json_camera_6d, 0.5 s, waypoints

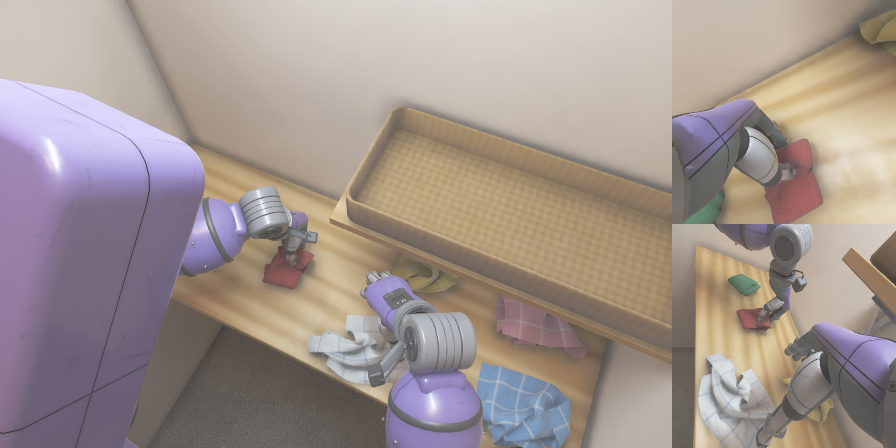R 76 158 809, 5 49 87, -40 -79 47, 96, tips 15 -12 123, 21 106 124, 4 107 125, -13 107 122. L -83 63 1018, -3 75 67, -25 64 -73, 12, tips 15 -33 124, 21 -60 125, 4 -61 125, -12 -60 122. Base. Camera 1748, -5 -49 -87
{"right": {"position": [0.076, 0.158, 0.809], "rotation": [-0.916, 0.369, -0.157, -0.398, -0.790, 0.467], "gripper": 0.096, "thumb": [0.015, -0.012, 0.123], "index": [0.021, 0.106, 0.124], "middle": [0.004, 0.107, 0.125], "ring": [-0.013, 0.107, 0.122]}, "left": {"position": [-0.083, 0.063, 1.018], "rotation": [0.969, 0.186, -0.163, -0.246, 0.640, -0.728], "gripper": 0.012, "thumb": [0.015, -0.033, 0.124], "index": [0.021, -0.060, 0.125], "middle": [0.004, -0.061, 0.125], "ring": [-0.012, -0.060, 0.122]}, "base": [0.000, 0.000, 0.000]}

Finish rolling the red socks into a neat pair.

{"right": {"position": [0.076, 0.158, 0.809], "rotation": [-0.916, 0.369, -0.157, -0.398, -0.790, 0.467], "gripper": 0.096, "thumb": [0.015, -0.012, 0.123], "index": [0.021, 0.106, 0.124], "middle": [0.004, 0.106, 0.125], "ring": [-0.013, 0.107, 0.122]}, "left": {"position": [-0.081, 0.061, 1.022], "rotation": [0.969, 0.186, -0.165, -0.247, 0.792, -0.559], "gripper": 0.024, "thumb": [0.015, -0.026, 0.124], "index": [0.021, -0.067, 0.126], "middle": [0.004, -0.067, 0.125], "ring": [-0.012, -0.067, 0.122]}, "base": [0.000, 0.000, 0.000]}
